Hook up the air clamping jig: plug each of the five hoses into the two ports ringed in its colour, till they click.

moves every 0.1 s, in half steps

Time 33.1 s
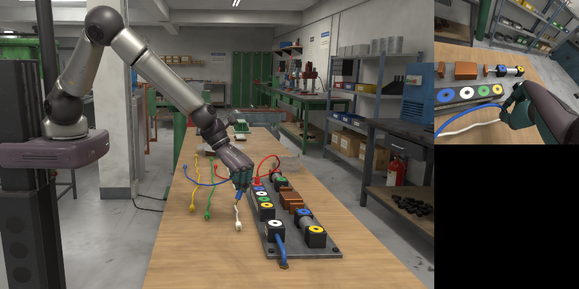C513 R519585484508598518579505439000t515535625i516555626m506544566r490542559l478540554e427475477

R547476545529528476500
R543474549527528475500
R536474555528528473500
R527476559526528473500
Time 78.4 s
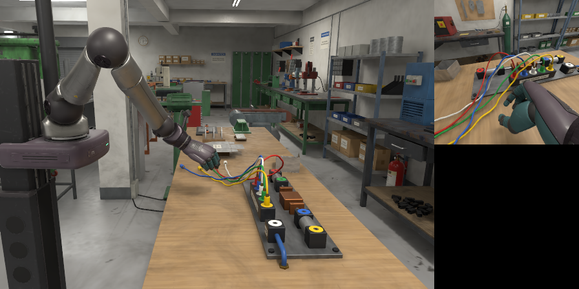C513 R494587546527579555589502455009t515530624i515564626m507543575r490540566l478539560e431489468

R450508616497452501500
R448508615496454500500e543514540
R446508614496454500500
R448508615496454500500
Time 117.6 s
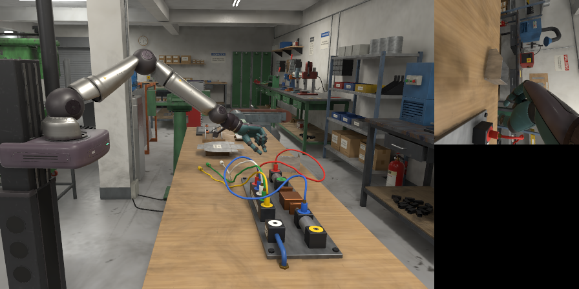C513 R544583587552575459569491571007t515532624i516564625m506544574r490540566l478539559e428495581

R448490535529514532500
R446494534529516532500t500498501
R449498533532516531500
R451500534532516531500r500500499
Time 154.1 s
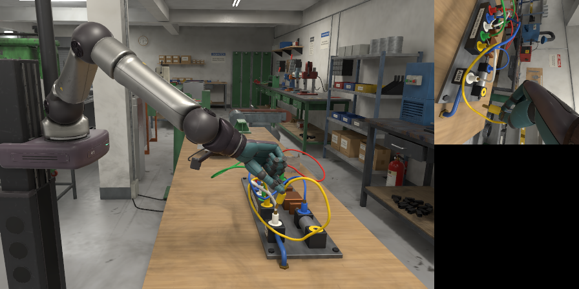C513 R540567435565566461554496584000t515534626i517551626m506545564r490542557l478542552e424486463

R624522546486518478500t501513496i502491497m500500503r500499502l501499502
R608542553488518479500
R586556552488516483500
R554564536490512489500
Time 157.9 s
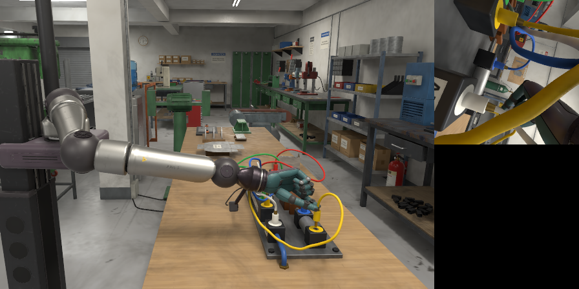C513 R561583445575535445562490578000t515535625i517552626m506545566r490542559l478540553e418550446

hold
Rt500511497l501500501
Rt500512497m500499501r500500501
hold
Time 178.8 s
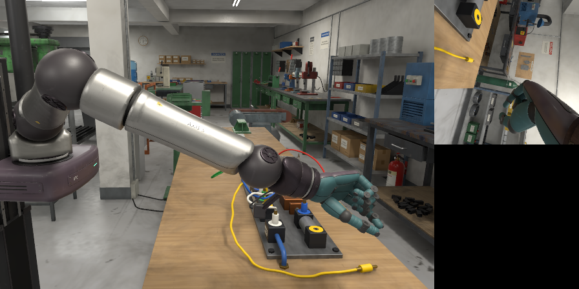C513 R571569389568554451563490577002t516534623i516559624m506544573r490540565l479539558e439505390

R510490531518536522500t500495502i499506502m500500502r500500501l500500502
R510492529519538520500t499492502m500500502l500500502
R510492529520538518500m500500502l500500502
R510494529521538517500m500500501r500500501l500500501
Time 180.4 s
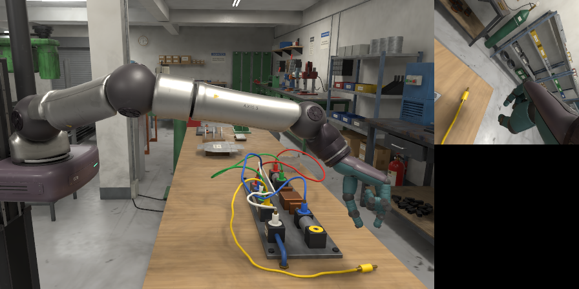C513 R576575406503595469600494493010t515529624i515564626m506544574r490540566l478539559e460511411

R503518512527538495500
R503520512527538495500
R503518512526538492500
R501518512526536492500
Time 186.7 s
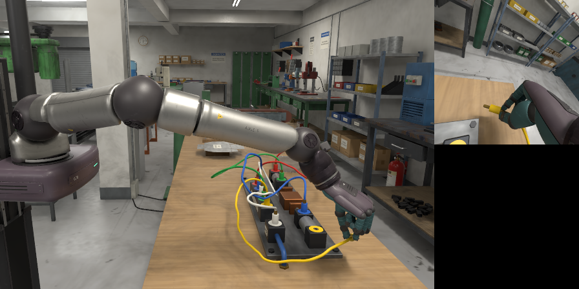C513 R576590422507599509589498455000t515534625i516553626m506544566r490542559l478541553e462516412

R494476513479458508500
R492476512479458508500
R492474512478458505500
R491476514479460503500
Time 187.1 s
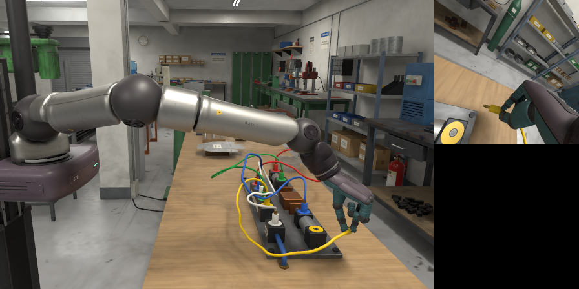C513 R575586424502600497598498480000t515534625i516553626m506544566r490542559l478541553e461515411

R491476514477460502500
R490476513478460500500
R490474513478458500500
R489476515479458499500e489494486
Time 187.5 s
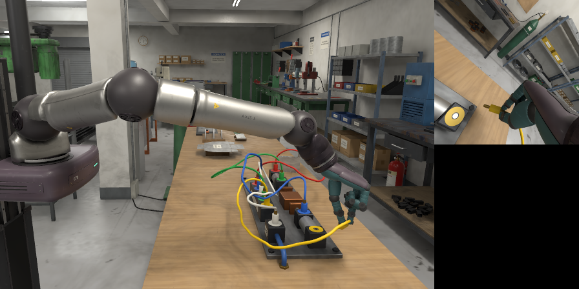C513 R574582425504598483600497506000t515534625i516553626m506544566r490542559l478541553e460513410

R489476515478458496500e490496484
R489478515478458494500
R487478514478458494500
R487478514479460492500
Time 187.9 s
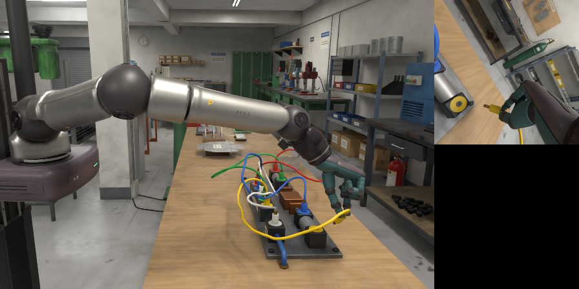C513 R572578428513595472595497532000t515534625i516553626m506544566r490542559l478541553e457511407

R487478514480460491500
R486480515481458489500
R483480516481458489500e480504473
R483482516482458487500
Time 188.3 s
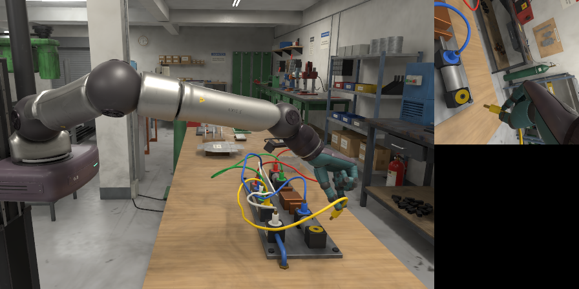C513 R571574430527590465583496555000t515534625i516553626m506544566r490542559l478541553e454509402

R482482516483460485500
R482484516483460485500
R481486517485460484500
R481490517486458482500
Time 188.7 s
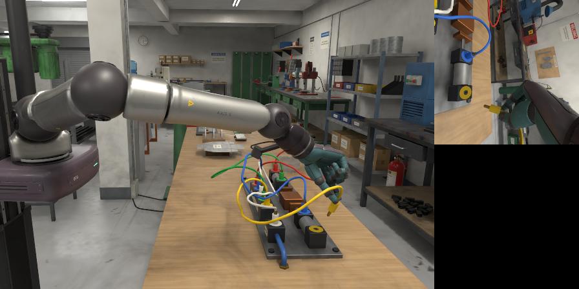C513 R568572433544583465566496575000t515534625i516553626m506544566r490542559l478541553e449510397

R481494517487458481500e473542463
R480496519487458481500e473554463
R480498519490458480500e473568463
R480502519492458480500e476582467
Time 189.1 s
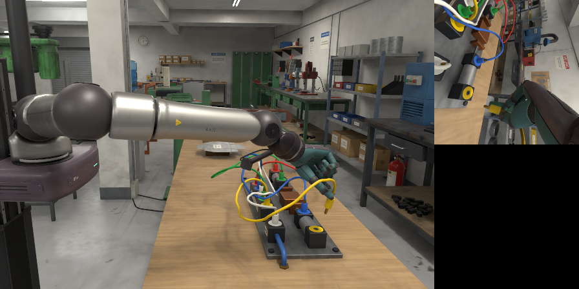C513 R566571437562574474544495590000t515534625i516553626m506544566r490542559l478541553e444519390

R479506517492458479500e474594470
R479508517493458477500t501512497i502490497e477600478
R480510515494458475500i501491497e474610485
R481512517496460476500t500511497e478614496
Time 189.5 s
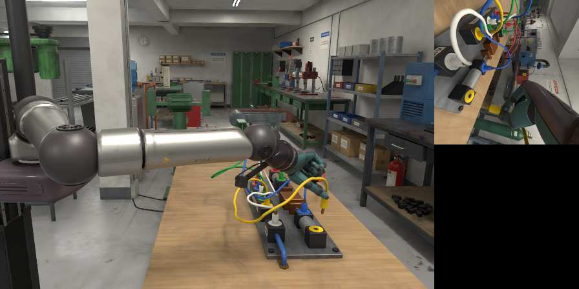C513 R563572440577563489519494598000t515535626i516553626m506544566r490542559l478541553e439536385

R483522516498462477500t500512497i501490497e481612507
R483540516499464479500t500511497i501492497
R488548512500476487500
R492546507
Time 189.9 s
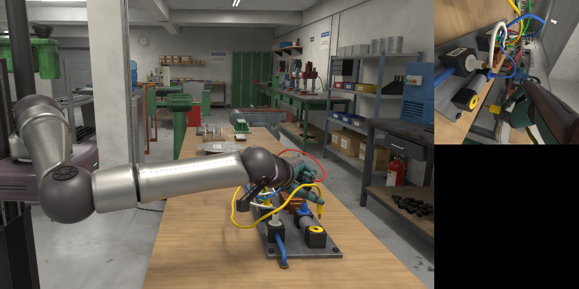C513 R561578443584555504499493600000t515536625i516554626m506544566r490542559l478541553e436554387

R496532503498496499500
hold
hold
hold
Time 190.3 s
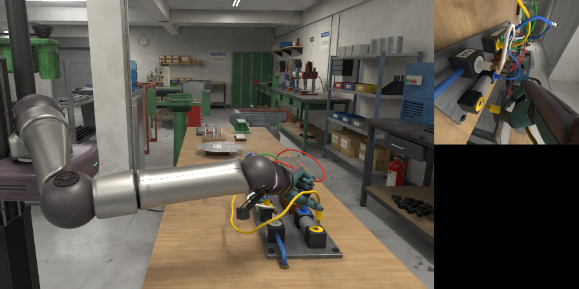C513 R561582443584555505498494600000t515536625i516554626m506544566r490542559l478541553e436557388

R497498501
hold
hold
hold
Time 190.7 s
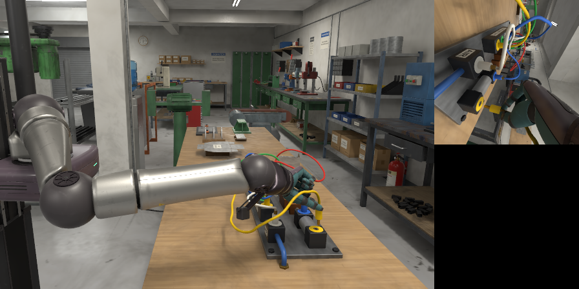C513 R561582443584555505498494600000t515536625i516554626m506544566r490542559l478541553e436557388

hold
hold
hold
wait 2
R496502503497500505500
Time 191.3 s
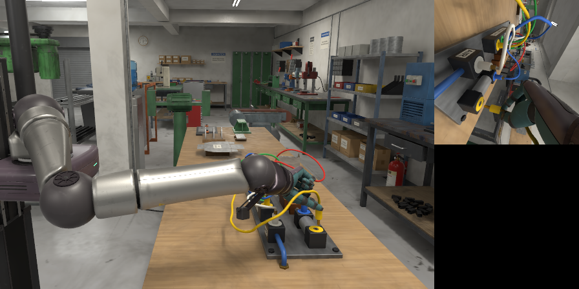C513 R561582443584555505498494600000t515536625i516554626m506544566r490542559l478541553e436557388

R496504505495500511500
R496508505
R496510503
R497514501
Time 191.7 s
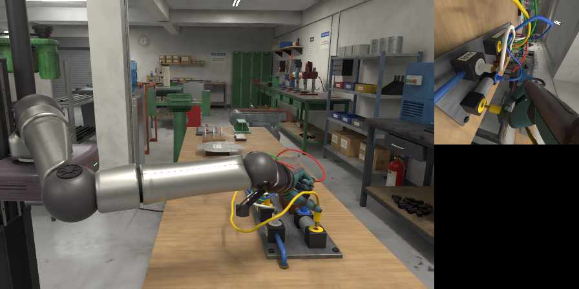C513 R560583443581559503499496600000t515536625i516554626m506544566r490542559l478541553e437554388

R497514501
R498516499500496500500
R499518497500490500500
R499520493499484502500
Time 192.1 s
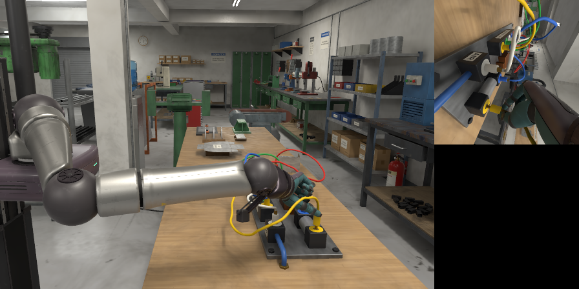C513 R560586443581559505496496600000t514536625i516554626m506544566r490542559l478541553e437556388

R499522493499482502500i502489497
R500526491499482502500t502511497i502488497
R502526492500482500500t502512497i502487496m500501499r500500499l500500499
R502530490499480502500t503513496i503485495m500501498r500501498e520506518
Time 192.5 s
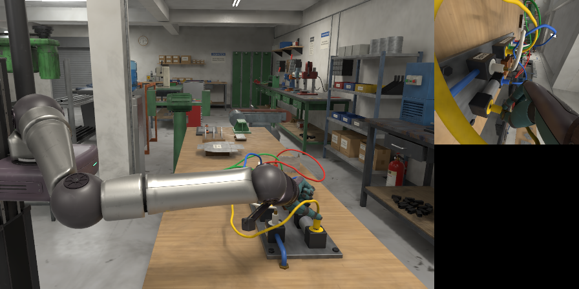C513 R560588443580558514485496599000t513537625i516555627m506544566r490542559l478541553e439559391

R502534490499482502500t503514496i503484495l500501498e521502517
R502534490499486502500t503515495i503482494m500501498r500501498e518500513
R502530490497490501500e514506513
R504530491496494503500m500500498e510506511
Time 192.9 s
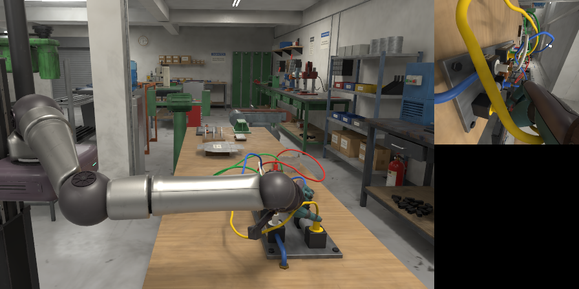C513 R560590442579558523476495597000t512538625i516556627m506545564r490543556l478542551e442559393

Re507504508
hold
hold
hold
R502512496
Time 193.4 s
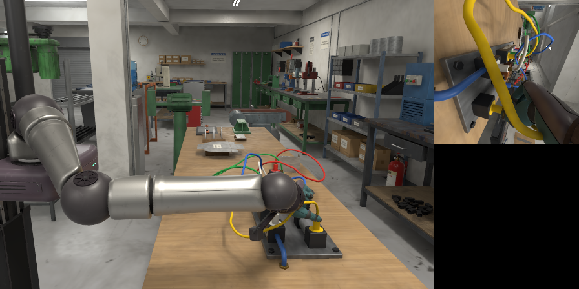C513 R560590442578558524474495596000t512539625i516556627m506545563r490543556l478542551e442558394

R497498501t504513496i503482494
R497494501t503507497i502488496m500500503r500499502l501499501
R496492500t502497499i500501499m500499506r500497504l501498505
R483488494t502491500i499510499m500499510r500498508l500499505
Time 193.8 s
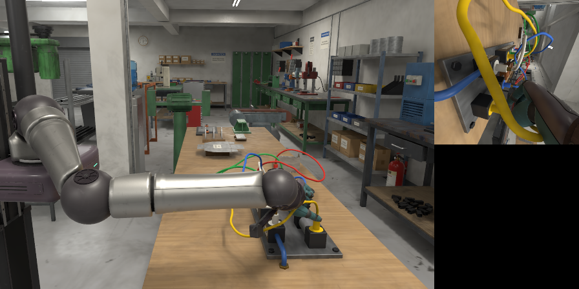C513 R560589442577559523475496597000t514537624i516556627m507544565r490541558l479541553e442557393

R467480486t501490500i499511499m500499508r500499507l500499504
R448464471i499510499
R436448458i499504500m500500502r500500502l500500502
R427430448498500504500i500501500r500500501e438474453
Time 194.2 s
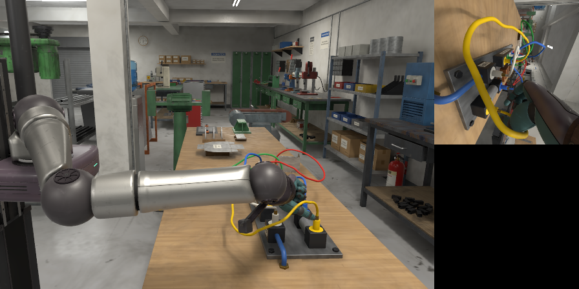C513 R554585439578559522475496597012t515528624i515566625m507543573r490540565l478540557e435555386

R425418449498500508500t500495500i500505500r500500501e442460455
R426408465497498512500t500489500i500510500l501500501
R430400484498498514500
R433394501495498515500
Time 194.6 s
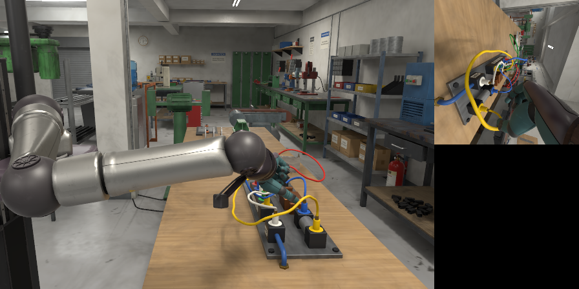C513 R541571431575563522475496597023t515521624i515574625m507544574r490540566l478540559e425546379

R434390509496500518500t500498500l500499501e475418479
R437394512494500517500e478424485
R441402512496500514500
R453422511498498510500
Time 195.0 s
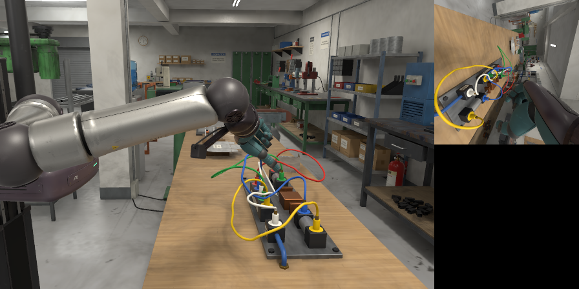C513 R528550432567572519475497597028t515517624i515577625m507544574r490540566l478539560e420532375

R465442508
R480468506
R490486502500500500500
hold
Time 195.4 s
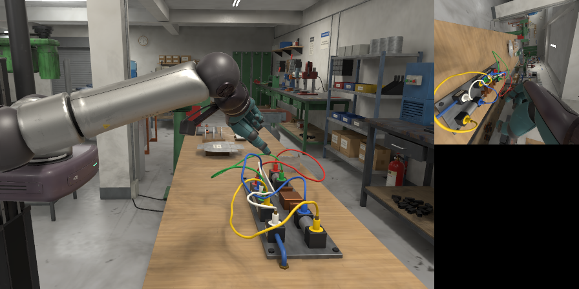C513 R524543433565573520475497597028t515517624i515577625m507544574r490540566l478539560e418527374

hold
hold
hold
R498500504
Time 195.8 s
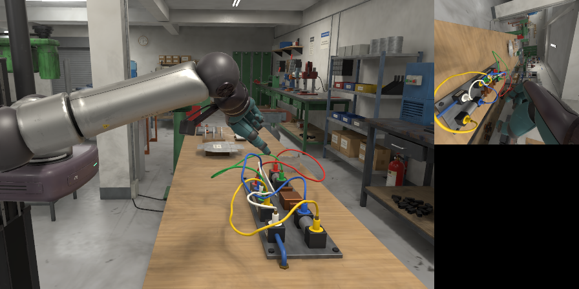C513 R524543433565573520475497597028t515517624i515577625m507544574r490540566l478539560e418527374

hold
hold
hold
hold
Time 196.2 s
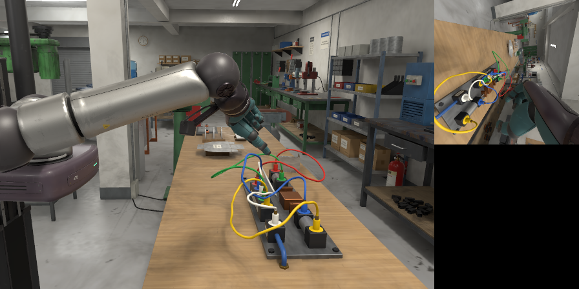C513 R524543433565573520475497597028t515517624i515577625m507544574r490540566l478539560e418527374

hold
hold
hold
hold
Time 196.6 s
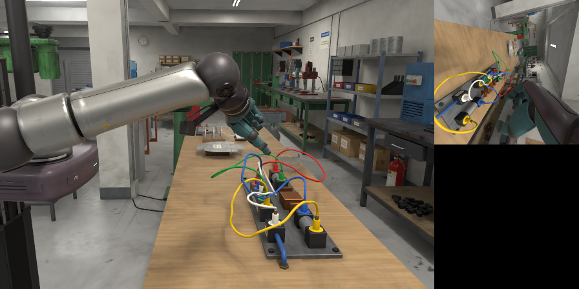C513 R524543433565573520475497597028t515517624i515577625m507544574r490540566l478539560e418527374

hold
hold
hold
hold
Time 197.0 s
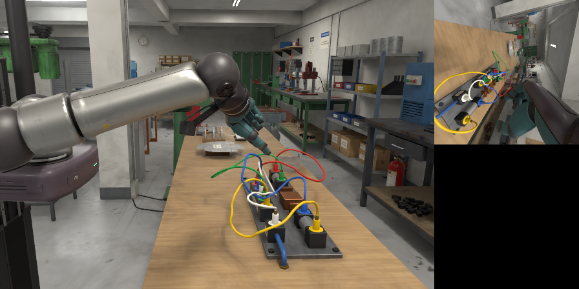C513 R524543433565573520475497597028t515517624i515577625m507544574r490540566l478539560e418527374

hold
hold
hold
hold
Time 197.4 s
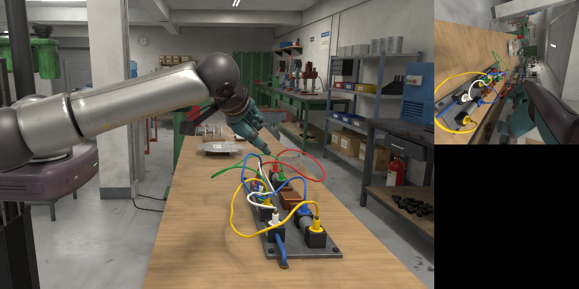C513 R524543433565573520475497597028t515517624i515577625m507544574r490540566l478539560e418527374

done
